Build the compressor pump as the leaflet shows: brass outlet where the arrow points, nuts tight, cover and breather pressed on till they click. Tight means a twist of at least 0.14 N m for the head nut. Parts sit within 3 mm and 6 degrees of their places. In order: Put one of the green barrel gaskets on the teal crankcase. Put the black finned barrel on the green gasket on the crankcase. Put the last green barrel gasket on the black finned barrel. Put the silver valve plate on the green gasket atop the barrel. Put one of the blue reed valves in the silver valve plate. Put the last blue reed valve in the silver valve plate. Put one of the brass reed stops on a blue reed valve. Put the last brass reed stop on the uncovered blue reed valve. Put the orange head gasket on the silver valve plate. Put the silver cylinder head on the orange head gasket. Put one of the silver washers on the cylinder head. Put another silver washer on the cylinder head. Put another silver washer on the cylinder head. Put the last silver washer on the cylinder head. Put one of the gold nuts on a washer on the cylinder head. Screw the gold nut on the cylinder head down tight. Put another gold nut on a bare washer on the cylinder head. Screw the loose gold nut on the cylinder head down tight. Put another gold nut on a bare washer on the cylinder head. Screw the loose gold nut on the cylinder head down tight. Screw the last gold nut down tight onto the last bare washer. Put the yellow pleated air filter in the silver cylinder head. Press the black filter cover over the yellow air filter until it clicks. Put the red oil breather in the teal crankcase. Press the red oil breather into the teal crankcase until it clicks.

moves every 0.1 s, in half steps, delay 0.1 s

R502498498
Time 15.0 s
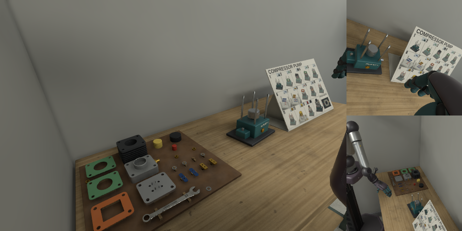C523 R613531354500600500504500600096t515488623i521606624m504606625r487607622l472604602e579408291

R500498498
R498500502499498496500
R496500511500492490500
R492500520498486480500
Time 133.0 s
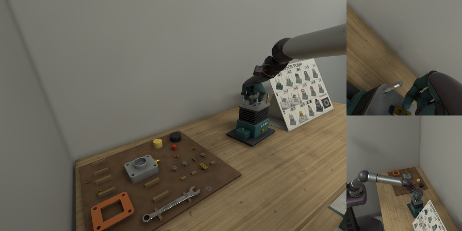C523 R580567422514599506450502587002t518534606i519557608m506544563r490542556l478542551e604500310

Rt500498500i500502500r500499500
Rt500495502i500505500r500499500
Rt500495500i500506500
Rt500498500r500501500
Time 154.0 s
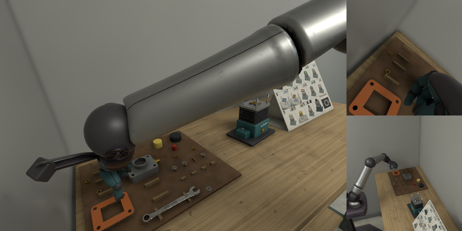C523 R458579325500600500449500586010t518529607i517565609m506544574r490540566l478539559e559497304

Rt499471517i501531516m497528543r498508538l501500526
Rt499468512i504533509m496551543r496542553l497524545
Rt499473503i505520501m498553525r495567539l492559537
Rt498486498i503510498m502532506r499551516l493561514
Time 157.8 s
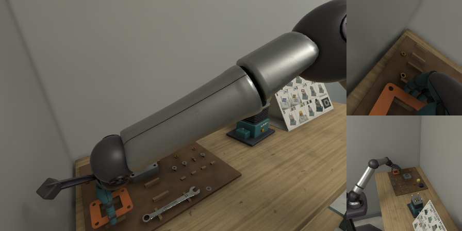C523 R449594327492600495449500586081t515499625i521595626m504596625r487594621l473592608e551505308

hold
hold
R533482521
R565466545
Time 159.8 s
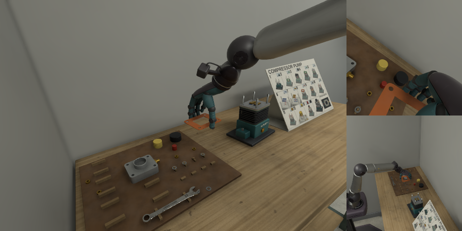C523 R520560377491599495445499584081t515499624i521594626m504596625r487594621l473592608e608482307

R618476580498498500500
R619478582498498500500
R619480582
R619480582500498500500i500498500e568526530
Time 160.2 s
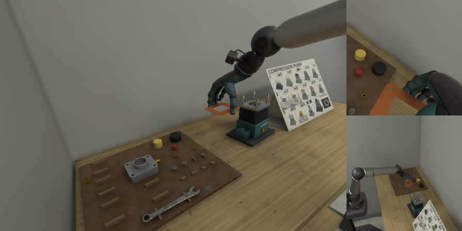C523 R540556390490599494444500583081t515499624i521594626m504596625r487594621l473592608e619483308

R618482580500496500500
R618482580
R618482580t500505501
R616482579500498500500
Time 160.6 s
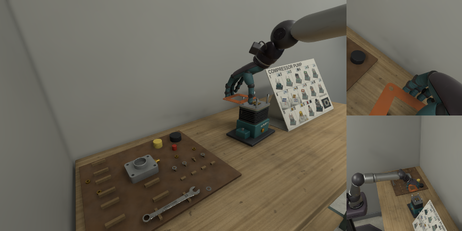C523 R560553404490599494443500582081t515499624i521595626m504596625r487594621l473592608e631488313

R609482576
R597484567
R567488545
hold
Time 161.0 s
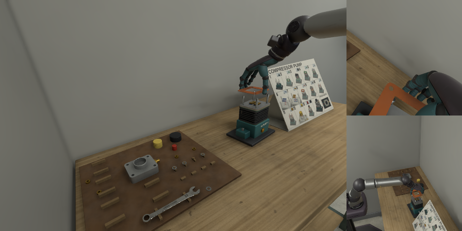C523 R578550417490599493442500582081t515499625i521595626m504596625r487594621l473592608e638494319

hold
hold
hold
hold
hold
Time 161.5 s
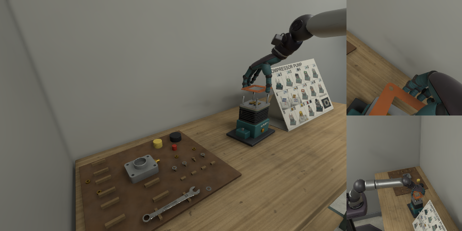C523 R580550419490599493442500582081t515499625i521595626m504596625r487594621l473592608e640495320

R497498497
hold
hold
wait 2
R500512498500498500500
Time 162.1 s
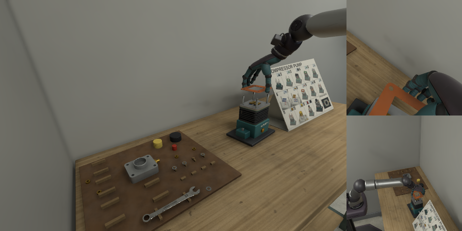C523 R580550418490599493442500582081t515499625i521595626m504596625r487594621l473592608e640495320

R502526498
R501534496502498498500e512510508
R501532496e510508506
R501522496
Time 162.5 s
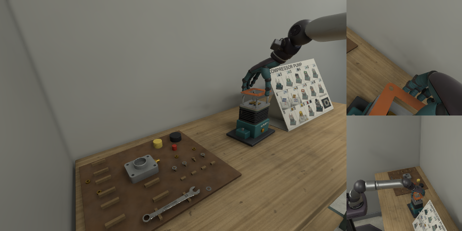C523 R580554418491599494442500581081t515499625i521595626m504596625r487594621l473592608e640496321

R502516498
R502512498
R500512498
R500508498r501498501
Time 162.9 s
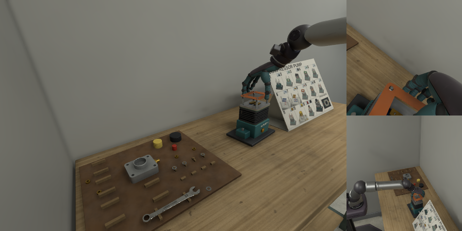C523 R580557418491599494442500581081t515499625i521595626m504596625r487594621l473592608e641497321

hold
hold
Rr500499500
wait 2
R502512498r500499500
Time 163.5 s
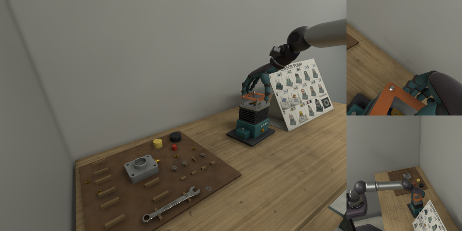C523 R580558418491599494442500581081t515499625i521595626m504596625r488595622l473592608e642497322

R502526498
R502532498
R500524498
R500514498
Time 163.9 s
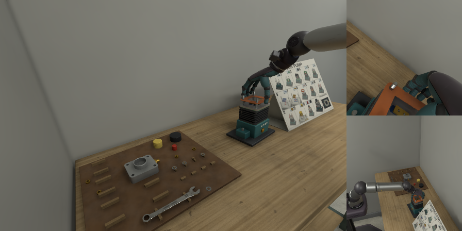C523 R580562418491599494442500581081t515499625i521595626m504596625r488595622l473592608e642498322

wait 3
Rt500503500r500499500
Rt500501500i500499500
Rt500499500i500501500m500501500r500501500l500501500
Rt500497500i500504500m500504500r500504500l500503499
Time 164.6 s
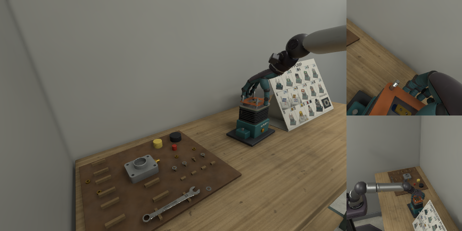C523 R580564418491599494442500581082t515499625i521595625m504596625r488595622l472592608e642498323

Rt500495500i500506500m500506500r500506500l500504498
Rt500495500i500505500m500505500r500507500l500508496
Rm500503500r500504500l500508496
Rt500499500
